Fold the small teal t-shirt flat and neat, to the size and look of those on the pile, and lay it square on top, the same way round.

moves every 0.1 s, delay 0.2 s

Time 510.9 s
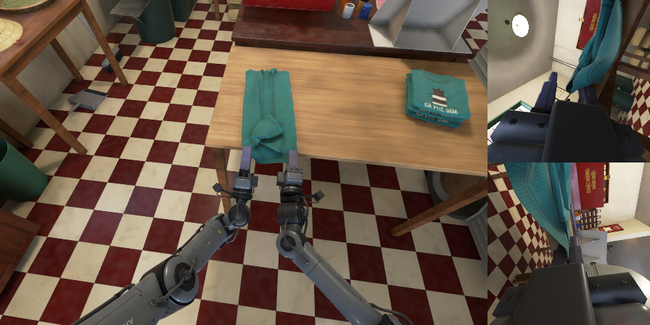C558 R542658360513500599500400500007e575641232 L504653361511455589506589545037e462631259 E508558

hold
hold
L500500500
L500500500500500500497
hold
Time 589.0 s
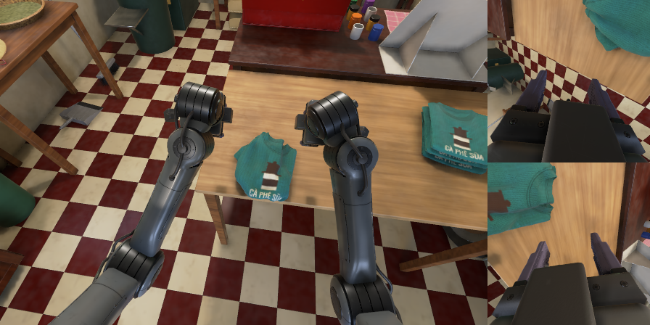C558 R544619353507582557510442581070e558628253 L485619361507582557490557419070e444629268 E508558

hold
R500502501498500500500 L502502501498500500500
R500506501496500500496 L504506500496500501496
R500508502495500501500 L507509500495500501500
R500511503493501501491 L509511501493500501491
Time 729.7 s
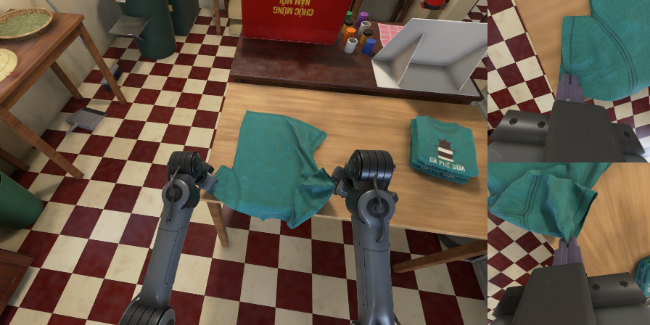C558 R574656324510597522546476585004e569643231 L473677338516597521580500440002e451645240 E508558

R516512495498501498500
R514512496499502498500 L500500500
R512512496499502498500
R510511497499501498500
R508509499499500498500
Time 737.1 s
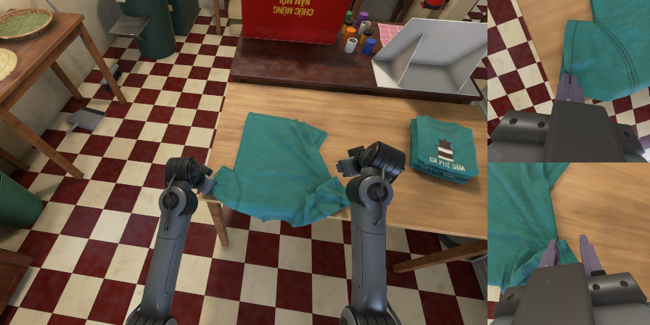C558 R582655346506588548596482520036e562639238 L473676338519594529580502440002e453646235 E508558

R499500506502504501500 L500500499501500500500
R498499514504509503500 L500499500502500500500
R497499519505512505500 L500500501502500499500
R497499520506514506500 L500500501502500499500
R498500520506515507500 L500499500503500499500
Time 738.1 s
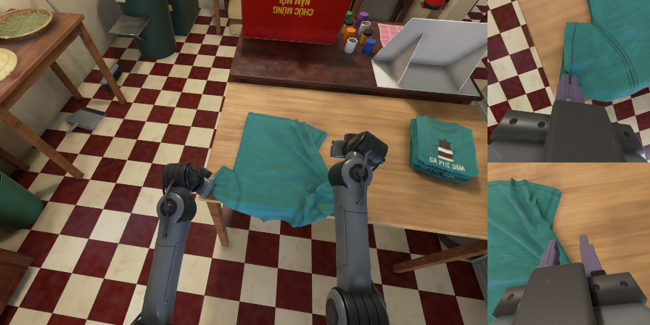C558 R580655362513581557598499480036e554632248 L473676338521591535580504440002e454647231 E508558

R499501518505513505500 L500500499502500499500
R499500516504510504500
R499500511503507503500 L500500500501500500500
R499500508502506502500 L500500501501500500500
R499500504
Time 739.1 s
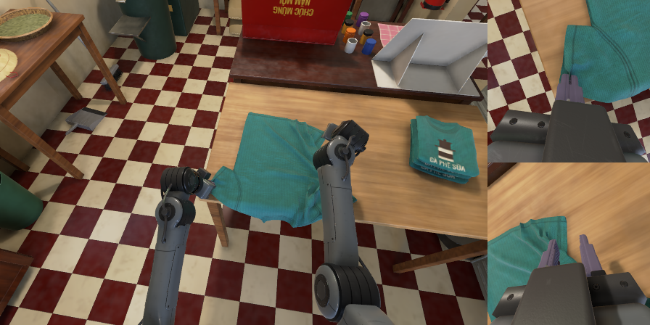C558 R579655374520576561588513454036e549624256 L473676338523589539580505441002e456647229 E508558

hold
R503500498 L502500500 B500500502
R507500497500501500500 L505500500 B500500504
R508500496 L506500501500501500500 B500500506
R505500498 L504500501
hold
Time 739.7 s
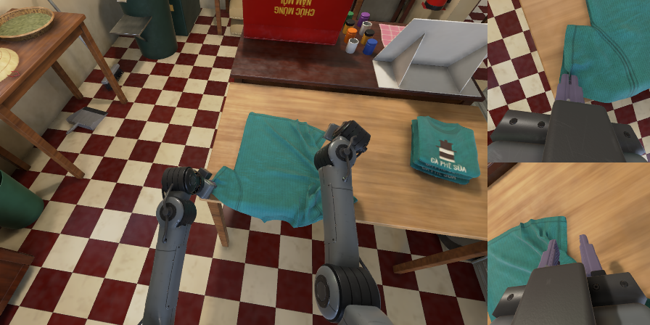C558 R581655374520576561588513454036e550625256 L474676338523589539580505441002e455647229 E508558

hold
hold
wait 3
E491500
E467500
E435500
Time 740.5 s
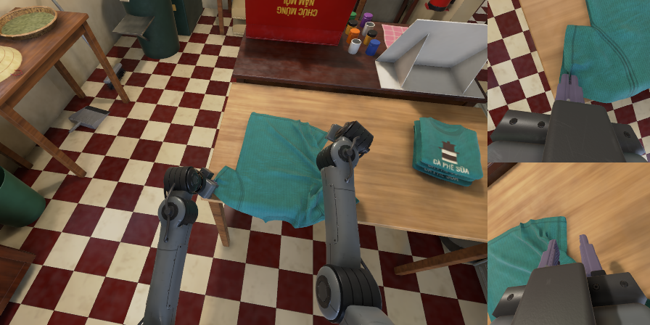C558 R581655373520576561588513454036e550625255 L475676339523589539580505440002e456647229 E508558

E403500
E380500
E369500
E374500
E393500
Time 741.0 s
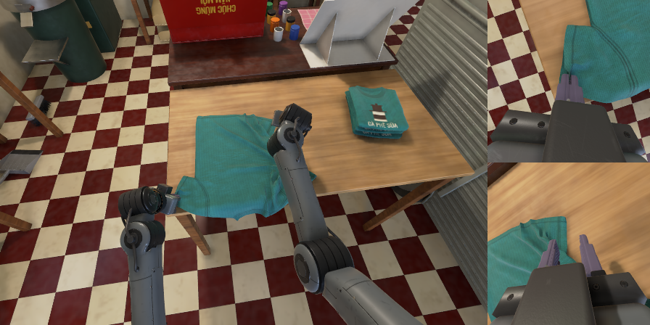C558 R513655394492576564599513496036e536625274 L432676317504589545598505480002e461647210 E482558

E425500
hold
hold
hold
hold
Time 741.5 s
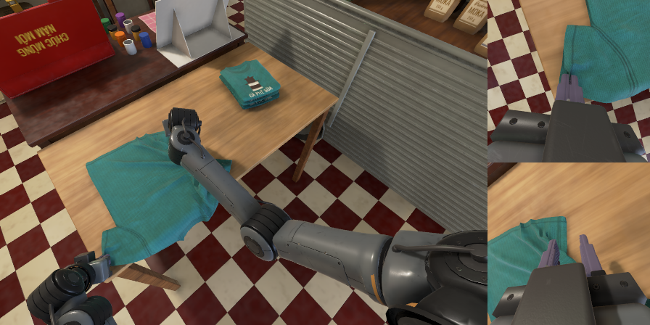C558 R439655382464576554590513541036e513625285 L401676276483589542596505526002e476647194 E456558

hold
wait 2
R502500501 L501500502 B500500501
R505500503500501500500 L502500504500501500500 B500500504
R507500504 L503500505 B500500506
R506500503500501500500 L503500504500501500500 B500500505
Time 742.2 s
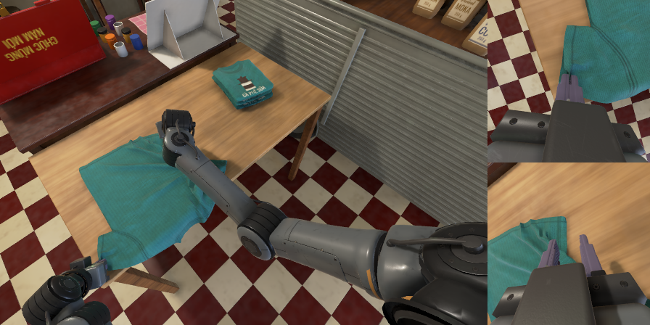C558 R438655382464576553590513542036e513625285 L401676276483589542596505527002e476647194 E455558

hold
hold
hold
R500500500 E513500
E540500
E574500
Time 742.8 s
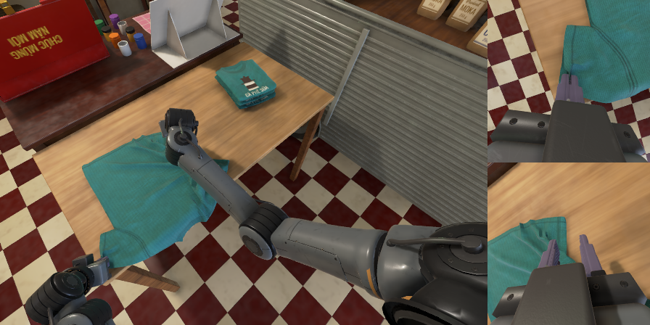C558 R441655383465576554591513540036e514626285 L402676278484589542597505525002e476647195 E456558

E604500
E623500
E628500
E616500
E590500
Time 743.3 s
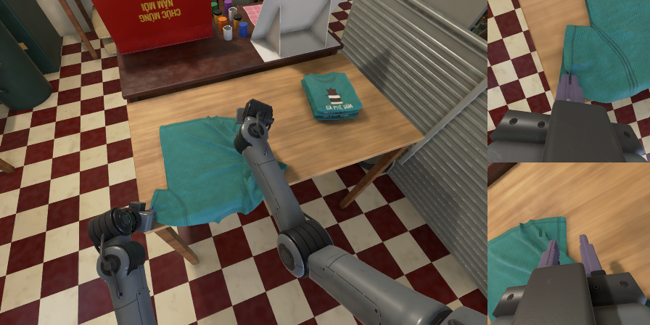C558 R528655393498576564598513488036e540626271 L440676323508589545596505472002e460647213 E487558

E555500
hold
hold
hold
hold
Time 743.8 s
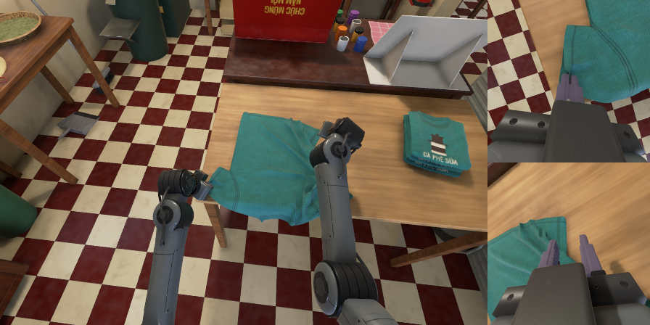C558 R577655376518576562589513457036e550626257 L471676337522589540582505443002e456647227 E505558

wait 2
R501500500 L501497500500499500500
L503494499
R502500500 L505492499500498499500
R503500500 L506490499500496499500
R503500500 L508487499501496499500
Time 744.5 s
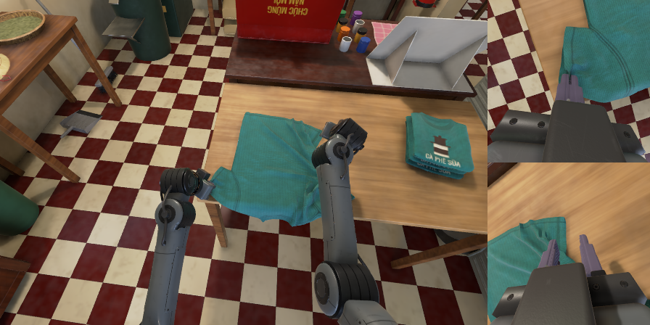C558 R578655376518576562589513457036e550626257 L473674337522589540583505445002e455647227 E505558

R503500500 L509485498501496499500
R505500500 L511483498500494498500
R506500500 L513481498500493498500
R506500500 L515480498501493498500
R506500500500501501500 L516480497501493498500
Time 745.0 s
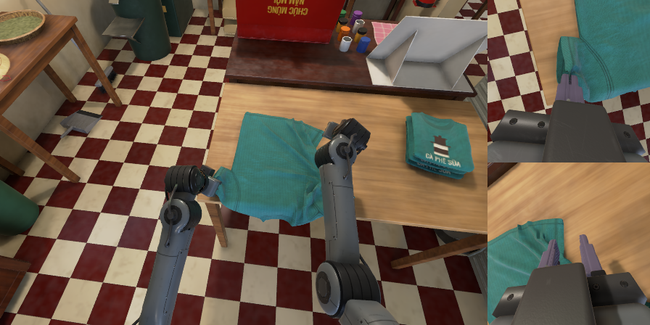C558 R580655376518576562589513457036e551626257 L479665336520588543589503454002e451648229 E505558

R506500500 L517481497500493498500
R506500500 L519483497500493497500
R506500500 L520482498501493497500
R506500500 L520482497500493497500
R506500500 L520483497500493497500
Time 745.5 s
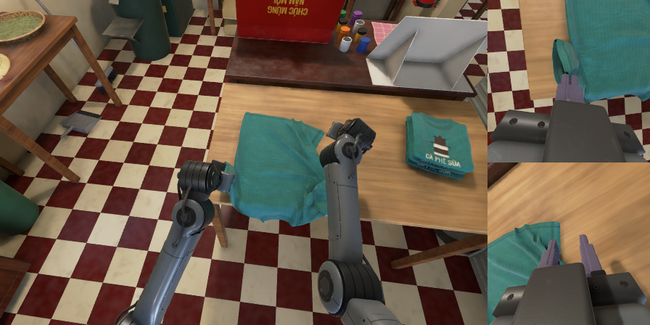C558 R583655376518577562589514456036e552625258 L489655334517587547594500466002e445646236 E505558

R506500500 L521484497500493497500
R506500500 L522486496500494496500
R506500500500501500500 L522488496501494496500
R506500500 L522491497501493497500
R505500500 L522494497500493497500
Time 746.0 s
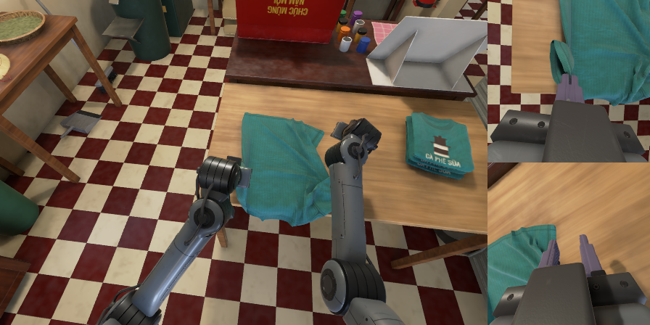C558 R587655376519577561589514456036e554625258 L500646332517585550597494479002e443643244 E505558

R506500500 L523498497499493496500
R507500500 L523502496499492496500
R506500500 L523506496499492496500
R506500500 L523509497499492496500
R506500500500500501500 L524512496499492495500
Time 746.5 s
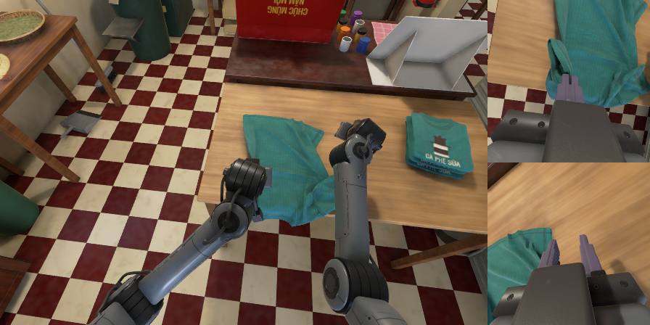C558 R590655376519577561588514455036e555625258 L513646331514585551599487493002e444639251 E505558

R506500500 L524514496499492495500
R506500500 L523514496499492496500
R506501499500501500500 L521514497499493496500
R506501500 L520515497499493496500
R505501500 L519516496499494497500
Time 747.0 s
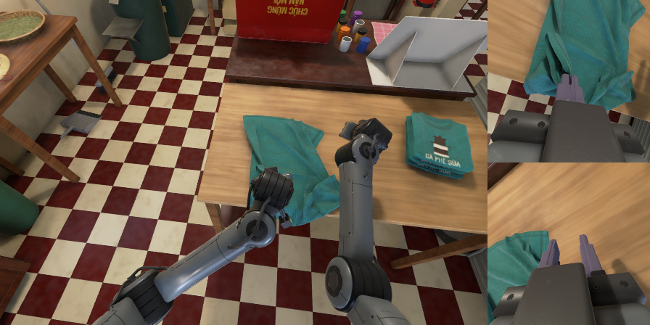C558 R593655376518577561588515455036e556625259 L526654329514585551597479509002e451637252 E505558

R505500500 L517515497499495497500
R505500500 L514515498500495498500
R504500500 L512514498500495498500
R504500500 L510513498499496498500
R504500500 L509511498499497498500
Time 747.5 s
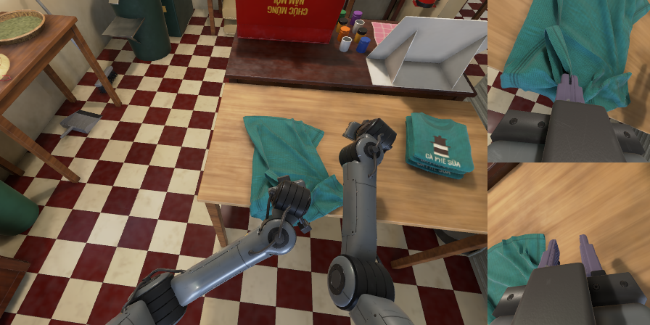C558 R596656376519577561588515455036e557624259 L535662327512585552595475519002e458637251 E505558

R503500499 L507509499500498499500
R502500500 L505507499500498499500
L503505499
R501500500
hold
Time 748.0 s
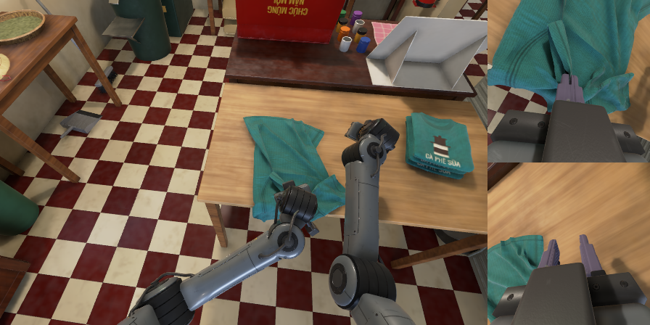C558 R597656376519577561588515455036e558624259 L538667327512585552593473524002e462637249 E505558

hold
L500500500
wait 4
L498500500500499500500
L496501499500499499500
L494502499500498499500
L494504499500498499500
L497505499
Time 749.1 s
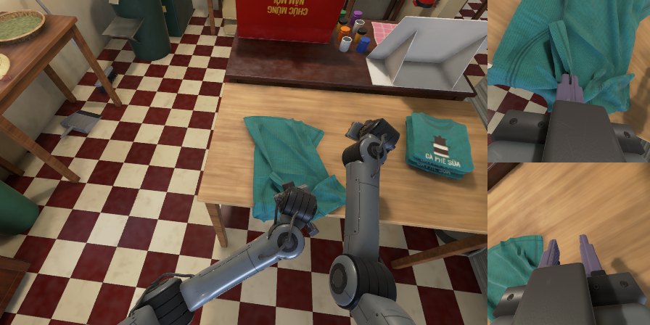C558 R598656376519577561588515455036e558624259 L537667327512585552593472524002e461637248 E505558

L499507499499499499500
L500509499
L501510499
L501509500
L501507500500500500511
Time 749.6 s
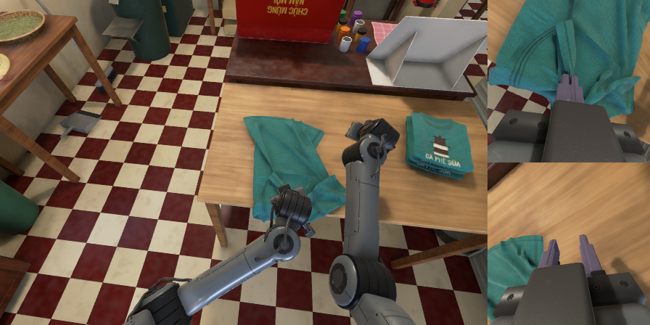C558 R598656376519577561588515455036e558624259 L536671326512585551592471526002e461639246 E505558

L502503499
L503500499500500500520
L503498499
L503498499500500500519
L503498499
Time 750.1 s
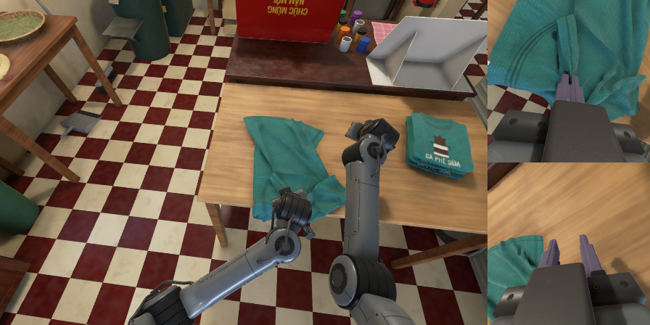C558 R598656376519577561588515455036e558624259 L537673326512585552592471526017e462639245 E505558

L503498499
L503498499
L503498499
hold
L501500500
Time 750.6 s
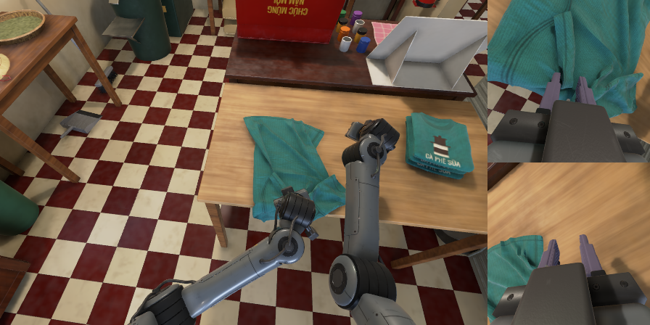C558 R598656376519577561588515455036e558624259 L539672325512585551592471526029e463638246 E505558

hold
hold
L501498499
L501496499
L501494498501500500500
L502492497501501501500
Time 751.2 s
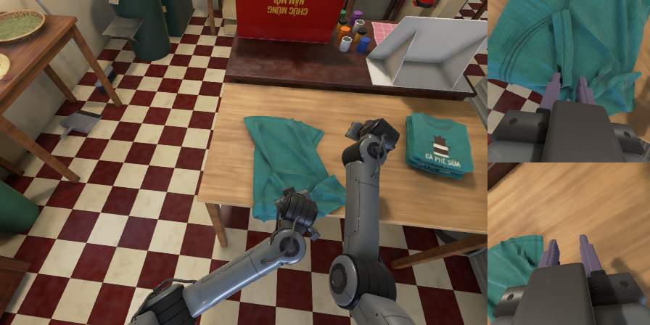C558 R598656376519577561588515455036e558624259 L539671325512585552592471526029e463638246 E505558

L502490497
L501489496500501501500
L501487496501501501500
L500486497501502501500
L500485498501503501500
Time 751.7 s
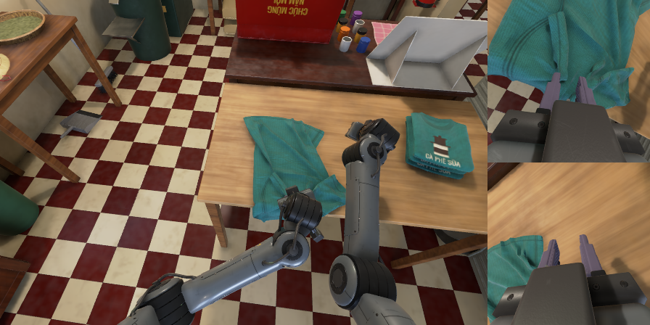C558 R598656376519577561588515455036e558624259 L540665323512584553593472524029e461636250 E505558

L498485499501503502500
L491485501501505503500
L481484504502506505500
L471484506502507505500
L462484507502507505500
